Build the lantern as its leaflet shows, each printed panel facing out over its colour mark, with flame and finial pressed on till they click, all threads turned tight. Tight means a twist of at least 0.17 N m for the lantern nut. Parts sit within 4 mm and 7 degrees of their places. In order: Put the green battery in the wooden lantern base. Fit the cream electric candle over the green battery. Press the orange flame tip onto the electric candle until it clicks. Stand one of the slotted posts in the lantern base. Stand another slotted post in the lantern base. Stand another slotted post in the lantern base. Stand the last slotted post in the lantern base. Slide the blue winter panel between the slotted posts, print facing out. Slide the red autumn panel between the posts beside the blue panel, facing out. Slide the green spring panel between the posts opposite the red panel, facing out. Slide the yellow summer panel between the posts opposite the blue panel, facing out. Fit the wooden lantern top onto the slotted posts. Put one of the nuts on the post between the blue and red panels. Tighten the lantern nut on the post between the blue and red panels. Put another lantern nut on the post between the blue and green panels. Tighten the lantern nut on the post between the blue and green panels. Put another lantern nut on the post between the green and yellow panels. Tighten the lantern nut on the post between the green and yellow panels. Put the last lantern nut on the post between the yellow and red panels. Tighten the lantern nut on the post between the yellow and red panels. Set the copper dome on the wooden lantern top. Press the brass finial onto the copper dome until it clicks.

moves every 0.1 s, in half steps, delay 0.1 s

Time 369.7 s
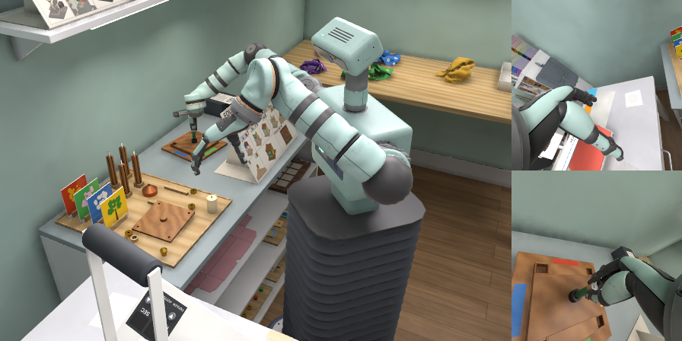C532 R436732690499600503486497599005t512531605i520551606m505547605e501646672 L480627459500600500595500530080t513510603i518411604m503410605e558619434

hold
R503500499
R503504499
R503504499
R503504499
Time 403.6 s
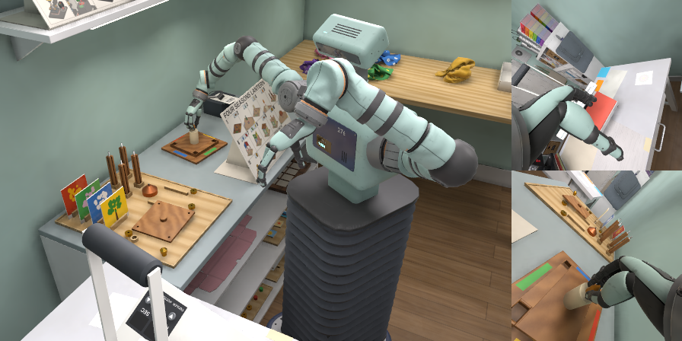C532 R436729690495600496439493421005t512530604i519548605m504549605e492641676 L511627451500600500584500555080t513510603i518411604m503410605e593619448

R502510501
hold
R503502500
R503494500500498500500
R500490500
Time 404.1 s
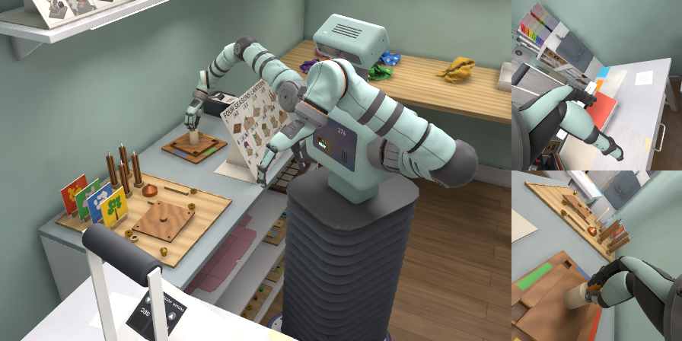C532 R436729690495600496439493421005t512530604i519547605m504549605e492641676 L511627451500600500584500555080t513510603i518411604m503410605e593620448

R500488500
R504488498
Rt501517494
hold
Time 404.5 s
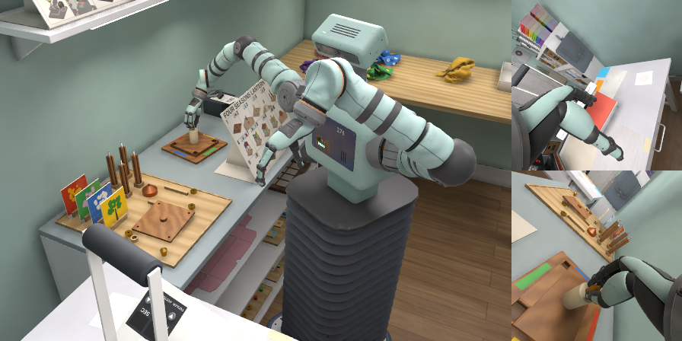C532 R435728690495600496439493421005t512530604i519548605m504549605e492640676 L510627452500600500584500555080t513510603i518411604m503410605e593620448

hold
R502498501
hold
hold
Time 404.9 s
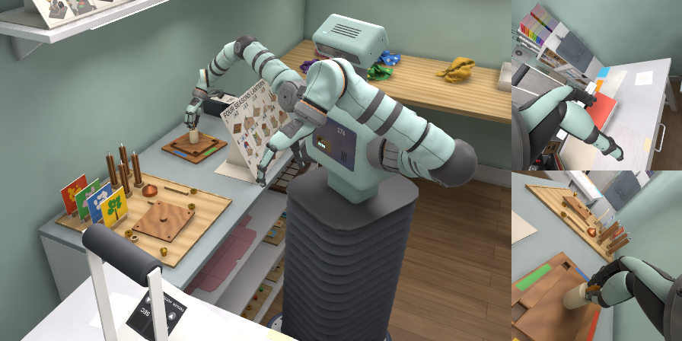C532 R436728690495600496439493421005t512530604i519547605m504549605e492640676 L510627452500600500584500555080t513510603i518411604m503410605e593620448

hold
hold
R504500498
R503504500t501513495i499493497m500493496
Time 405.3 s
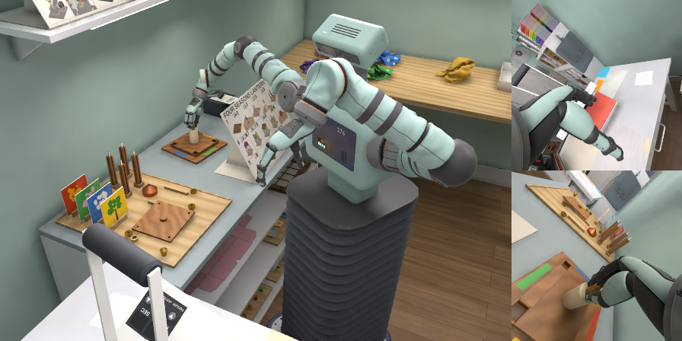C532 R436728690495600496439493421005t512530604i519547605m504549605e492640676 L510627452500600500584500555080t513510603i518411604m503410605e593620448

Rt500505499i500497499m500497499
Rt500499500i500501500m500501500
Rt500499500i500501500m500501500
Rt500498500i499502500m500502500
Rt500498500i499502500m500502500
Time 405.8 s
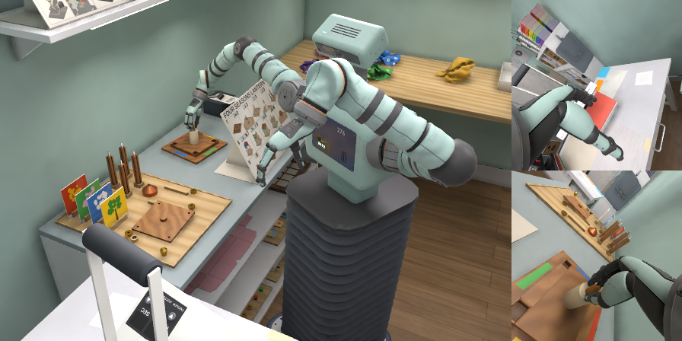C532 R436729690495600496440493421009t512528605i520549605m504551605e492641676 L510627452500600500584500555080t513510603i518411604m503410605e593620448

Rt500495500i500505500m500505500
Rt501496500i500505500m501505500
Ri501504500m501503500
Rt501499500
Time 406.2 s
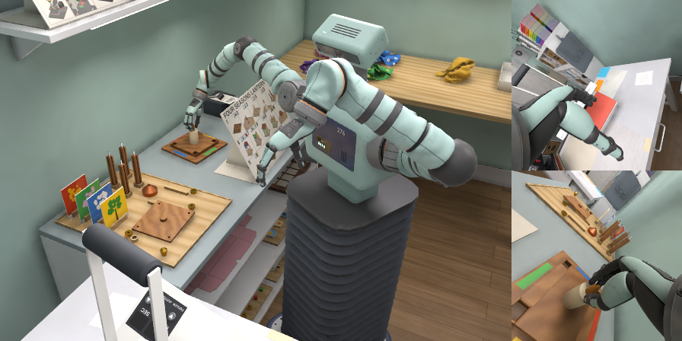C532 R436729690495600496440493421018t512524605i519554605m505555605e492641676 L510627452500600500584500555080t513510603i518411604m503410605e593620448

hold
hold
R503464497500498500500t500495500i500505500m500505500
R501434493500492500500i500506500
R497434479500468500500t500495500i500505500
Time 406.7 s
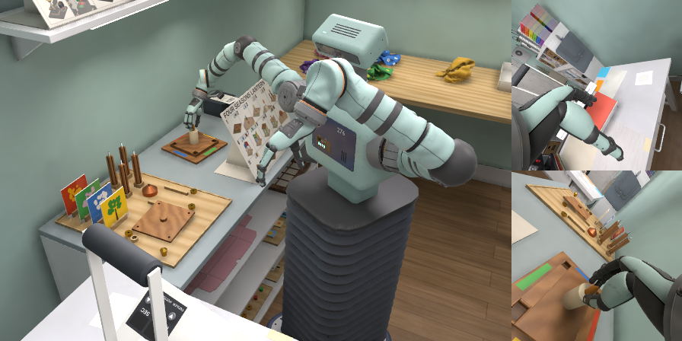C532 R436728690495600495440493421019t513523605i520555605m505556606e492639676 L510627452500600500584500555080t513510603i518411604m503410605e593620448

R492448467500446500500
R487460463501436498500
R486468464501434498500
R487472466500434500500
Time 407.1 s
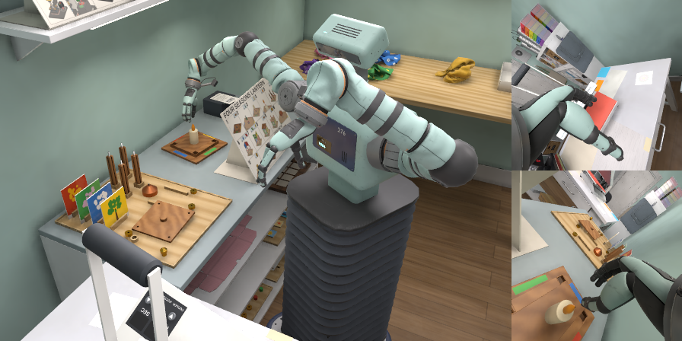C532 R433715684497600495471494405030t512518605i520561605m505561606e492638675 L511627451500600500584500555080t513510603i518411604m503410605e593620448

R489474467500434500500
R489476467501434498500
R489480467501434498500
R487482466501432498500
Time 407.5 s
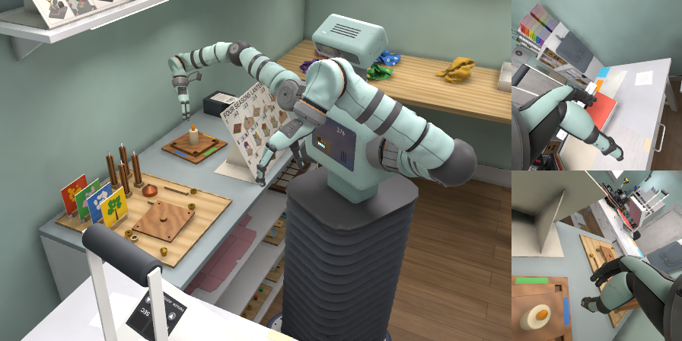C532 R430710677499600495520495402030t512518605i520561605m505561606e485646673 L510627452500600500584500555080t513510603i518411604m503410605e593620448

R486484467500432500500
R484484466500434500500
R486486464501434498500
R486486464503434500500
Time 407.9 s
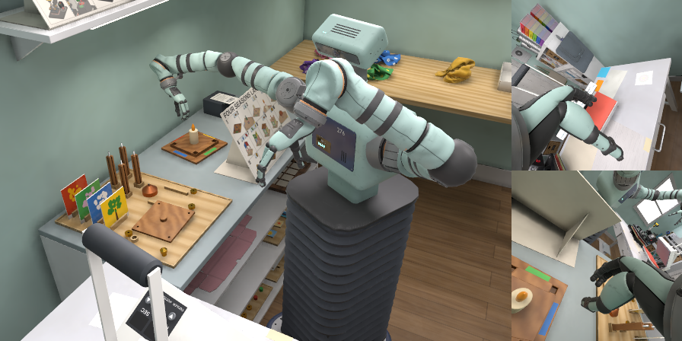C532 R427706670502600496565496425030t512518605i520561605m505561606e475653664 L510627452500600500584500555080t513510603i518411604m503410605e593620448

R484486463502434501500
R484488463500434500500
R484488466500434500500e473478454 Le497500500
R483490465502434501500
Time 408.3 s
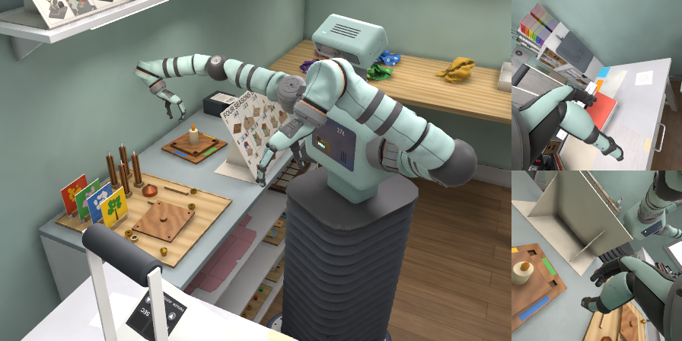C532 R423704663503600498594496465030t512518605i520561605m505561606e468651654 L510627452500600500584500555080t513510603i518411604m503410605e593619448

R483490462502434501500
R483492465500434500500
R481492463499434502500
R480494462500436503500
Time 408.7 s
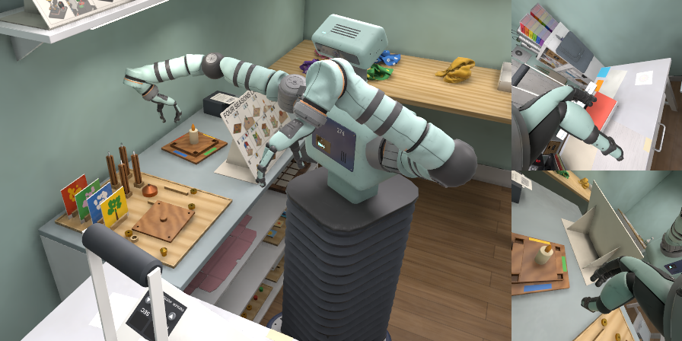C532 R418703655504600500599497516030t512518605i520561605m505561606e464646647 L510627452500600500584500555080t513510603i518411604m503410605e593619448

R480494462502436501500
R478494461500434500500
R477494459499434502500
R477496459499436502500
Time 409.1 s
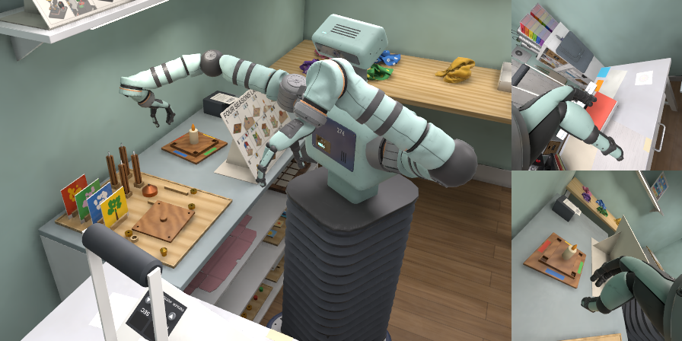C532 R413702647503600501579497562030t512518605i520561605m505561606e463643644 L510627452500600500584500555080t513510603i518411604m503410605e593619448

R477498459499436502500
R476498457499434502500
R475496455499434502500
R472498456499436502500
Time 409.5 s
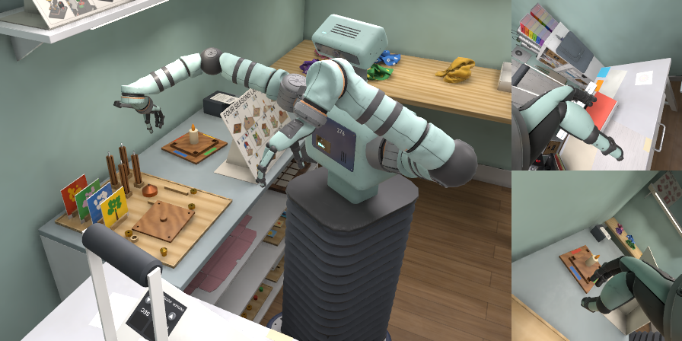C532 R407702637501600502539498592030t512518605i520561605m505561606e463640642 L510627452500600500584500555080t513510603i518411604m503410605e593619448

R471500454499436502500
R470500451499434502500
R470500451499434502500
R469500450497434500500
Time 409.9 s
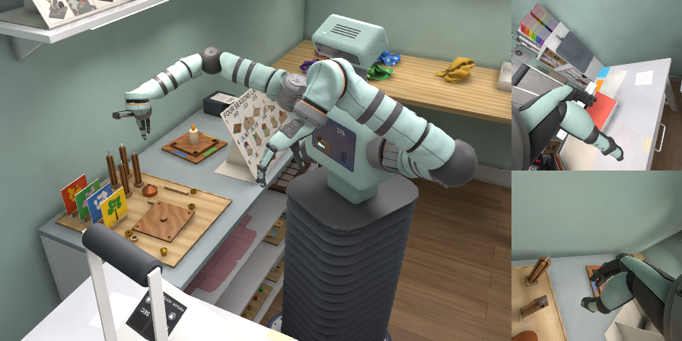C532 R399703627500600502490498599030t512518605i520561605m505561606e463640642 L510627451500600500584500555080t513510603i518411604m503410605e593619448

R467502449497436500500
R464502446499436502500
R463504445499434502500
R462506442497434500500
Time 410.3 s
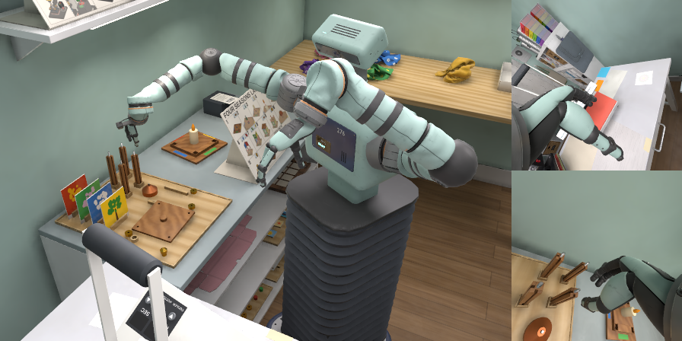C532 R392704615500600501443499582030t512518605i520561605m505561606e462641640 L510627452500600500584500555080t513510603i518411604m503410605e593619448

R464506443497440500500
R472512458497456500500
R484518476499472502500
R493512489499486502500
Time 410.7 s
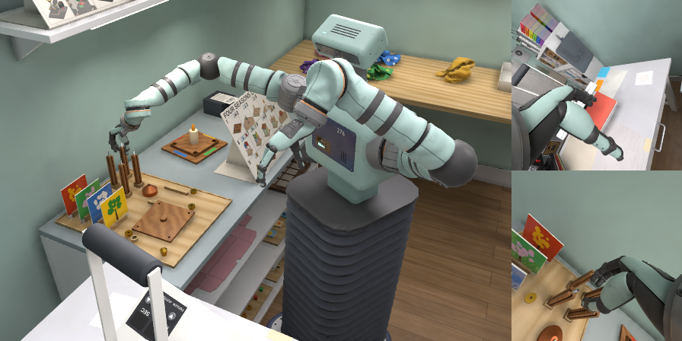C532 R384706603501600501414500550030t512518605i520561605m505561606e461644638 L510627451500600500584500555080t513510603i518411604m503410605e593619448

hold
R503498503
R503498503
hold
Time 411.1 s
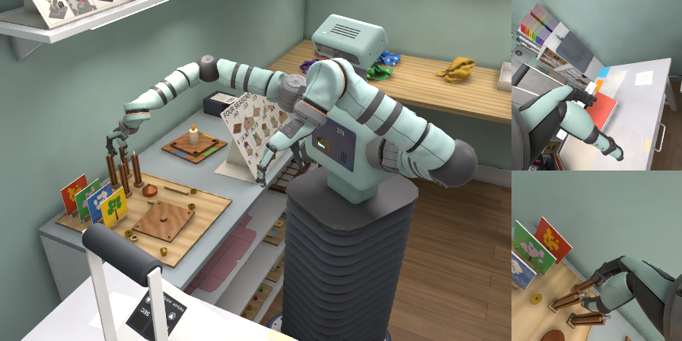C532 R382708602500600500411500545030t512518605i520561605m505561606e460645638 L510627452500600500584500555080t513510603i518411604m503410605e593619448

hold
hold
R502498504
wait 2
R503496500
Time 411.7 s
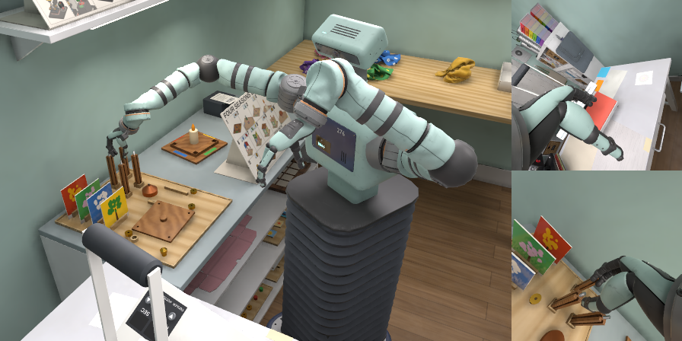C532 R382708602500600500411500545030t512518605i520561605m505561606e460645638 L510627451500600500584500555080t513510603i518411604m503410605e593619448

hold
R503498500500498500500
R504504498500496500500
R504512498499494502500
R504518498
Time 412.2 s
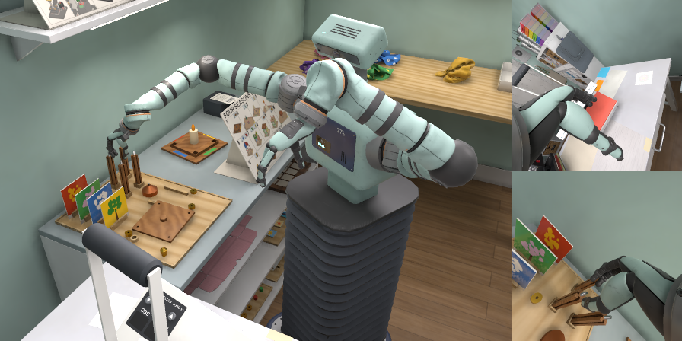C532 R382710602500600500410500543030t512518605i520561605m505561606e460646638 L510627451500600500584500555080t513510603i518411604m503410605e593619448

R504528501500500500500
R503536500
R503538500
R502536501
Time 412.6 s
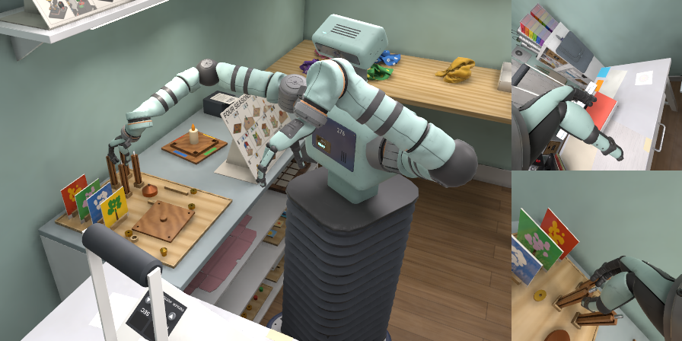C532 R383717602500600500410500543030t512518605i520561605m505561606e460649637 L510627451500600500584500555080t513510603i518411604m503410605e593619448

R502530501
R504524501
R504518501
R503512500
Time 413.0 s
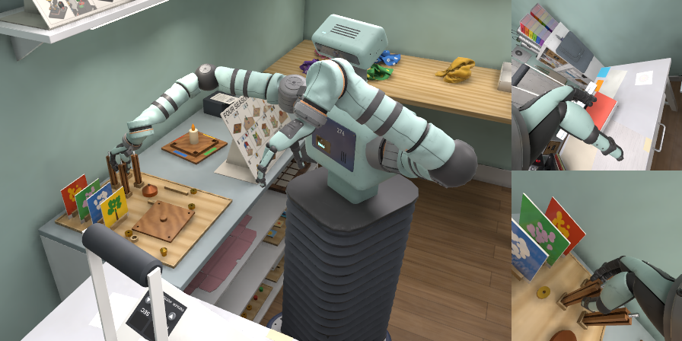C532 R383724602500600500409500543030t512518605i520561605m505561606e459652636 L510627451500600500584500555080t513510603i518411604m503410605e593619448

R503506500t500506500i500495500m500494500
hold
Rm500494500
Rt500505500i500495500m500494500
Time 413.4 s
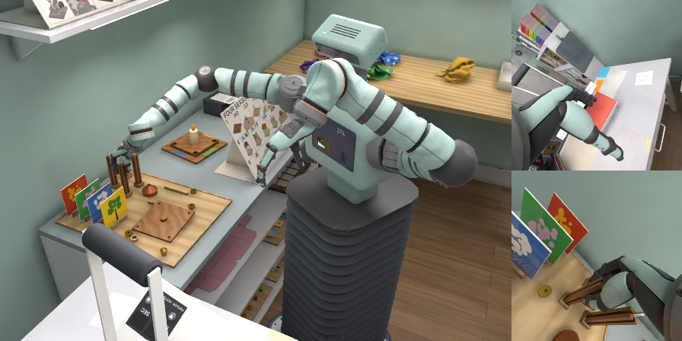C532 R383726602500600500409500542023t513522605i520557605m505557606e459654636 L510627451500600500584500555080t513510603i518411604m503410605e593619448

Rt500504500i500495500m500494500
Rt500504500i500495500m500494500
Rt500499500i500495500m500500499
Rt501508498i499498499m500496498
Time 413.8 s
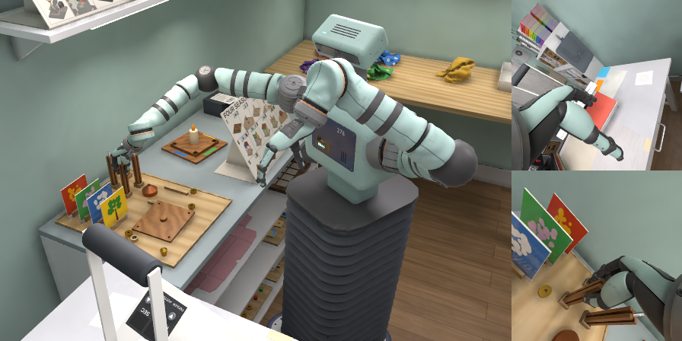C532 R383726602500600500409500542015t513524605i520552606m505551606e459654636 L510627451500600500584500555080t513510603i518411604m503410605e593619448

Rt501516495i499495498m500493496
Rt502522492i499493497m500490496
R502494501t502520493i499492497
R503490500i499491497m499490496
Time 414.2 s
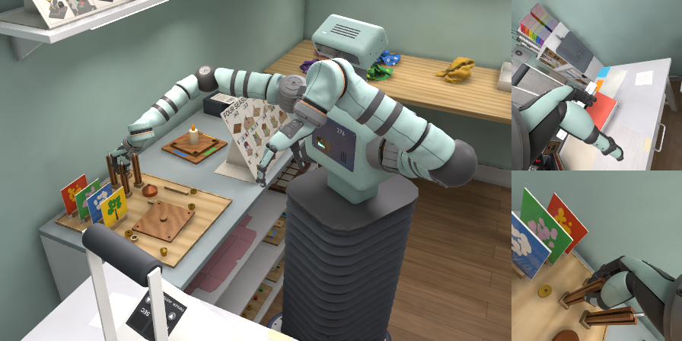C532 R383726602500600500409500542012t513526604i520552605m506551605e459654636 L510627451500600500584500555080t513510603i518411604m503410605e593619448

R503484500
R503478500
R503472500
R503466500
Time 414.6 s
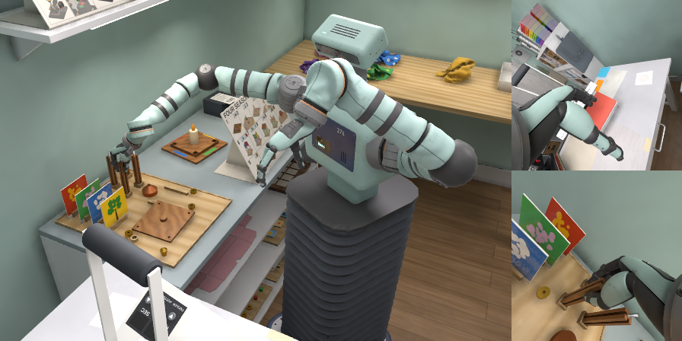C532 R383723602500600500409500542012t513526604i521552605m505551605e459652636 L510627451500600500584500555080t513510603i518411604m503410605e593619448

R503468500
hold
hold
hold
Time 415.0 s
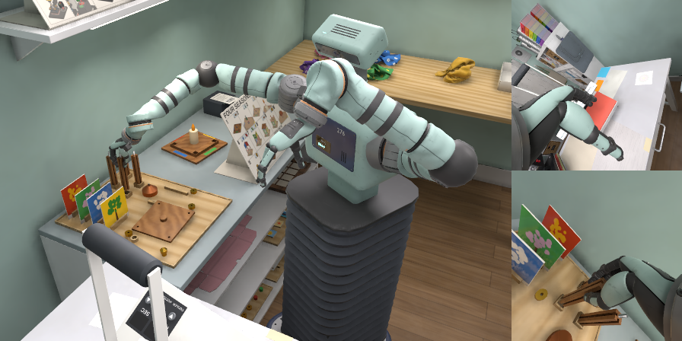C532 R383718602500600500409500542012t513526604i521552605m505551606e460650637 L511627451500600500584500555080t513510603i518411604m503410605e593619448

R513490503500528500500
R526484506500556500500
R532482506500566500500
R532484506503568500500
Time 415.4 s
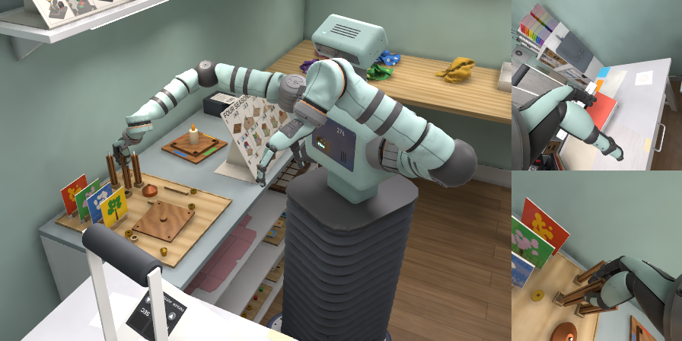C532 R386717603500600499424500565012t513526604i521552605m505551606e459649635 L510627452500600500584500555080t513510603i518411604m503410605e593619448

R529486509503568500500
R528486510500566500500
R529486512500566500500
R530486515501568498500
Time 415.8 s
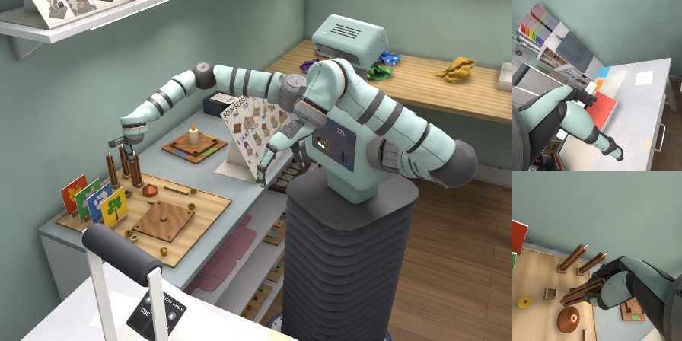C532 R392714605499600500465500594012t513526604i521552605m505551606e457647628 L510627451500600500584500555080t513510603i518411604m503410605e593619448

R528488516501568498500
R528488516501566498500
R527488518500566500500
R526490519500566500500
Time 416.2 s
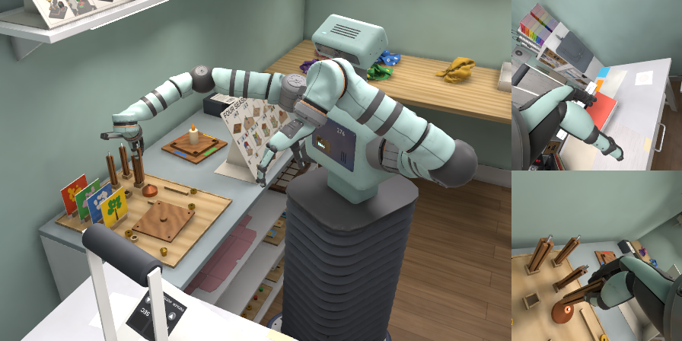C532 R397713608500600500509500600012t513526604i521552605m505551606e456648622 L510627451500600500584500555080t513510603i518411604m503410605e593619448

R526490522501566498500
R525490523501568498500
R525492526500566500500
R525494526500564500500
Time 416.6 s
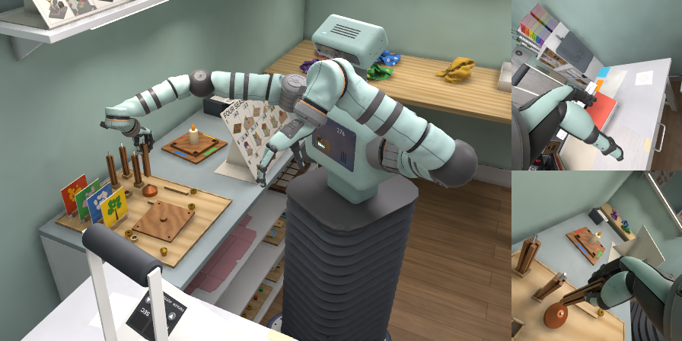C532 R402711613500600500562500579012t513526604i521552605m505551606e456650618 L510627451500600500584500555080t513510603i518411604m503410605e593619448

R525494529500566500500
R525494532500566500500
R523494535501566498500
R522494537501566498500
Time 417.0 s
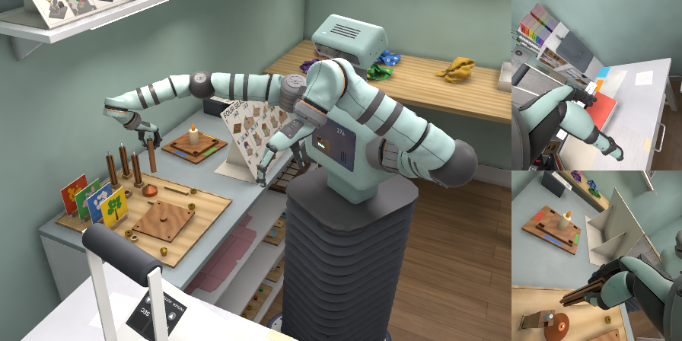C532 R407710620500600500592500539012t513526604i521552605m505551606e456653621 L510627451500600500584500555080t513510603i518411604m503410605e593619448

R523496538500564500500
R522496539500564500500
R521498544500566500500
R521498546500566500500e517518570
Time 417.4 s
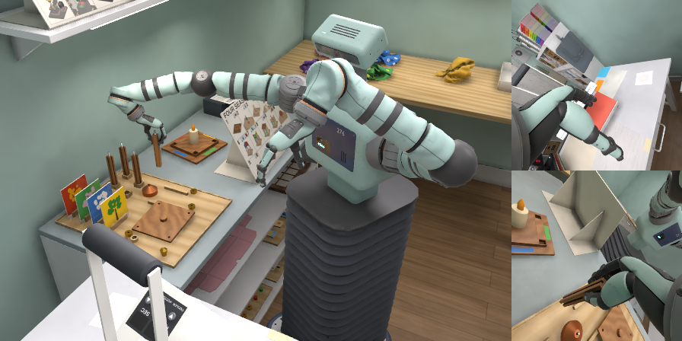C532 R410710627500600501600500496012t513526604i521552605m505551606e457655629 L510627451500600500584500555080t513510603i518411604m503410605e593619448

R518498550499564502500e525518573
R514500551499566502500e527512567
R514500551500566500500
R514502554500566500500
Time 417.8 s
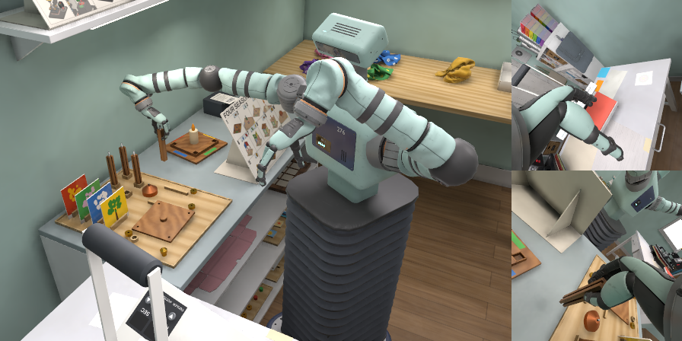C532 R413711639500600500582500443012t513526604i521552605m505551606e462657645 L510627452500600500584500555080t513510603i518411604m503410605e594619448

R512498557500566500500
R509500560500566500500
R507502563499566502500
R507502566499566502500
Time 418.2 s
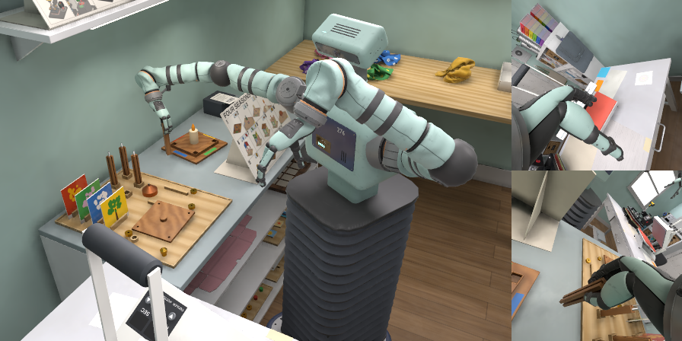C532 R414712652501600500544500410012t513526604i521552605m505551606e471658659 L510627452500600500584500555080t513510603i518411604m503410605e593619448

R504502569500566500500
R503502571500566500500
R502504572500566500500
R499504575502566501500
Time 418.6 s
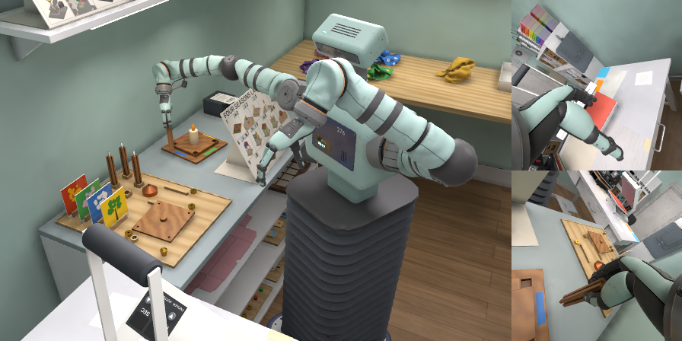C532 R415713668501600500494500400012t513526604i521552605m505551606e479657669 L510627452500600500584500555080t513510603i518411604m503410605e593619448

R498502577502564501500
R498504574502560501500
R499512557502546501500
R500516534500528500500
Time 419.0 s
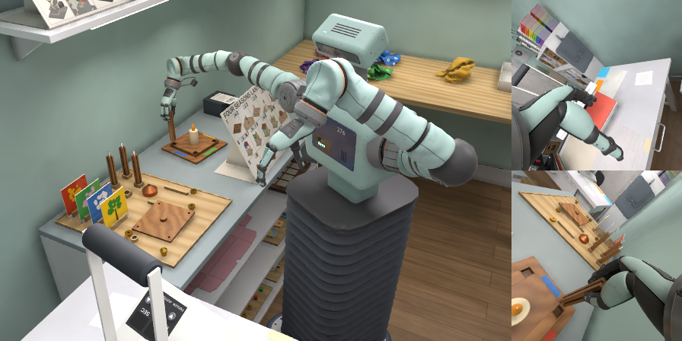C532 R414715683501600500454500411012t513526604i521552605m505551606e485655674 L510627452500600500584500555080t513510603i518411604m503410605e593619448

R501510514500514500500
R503502503
hold
hold
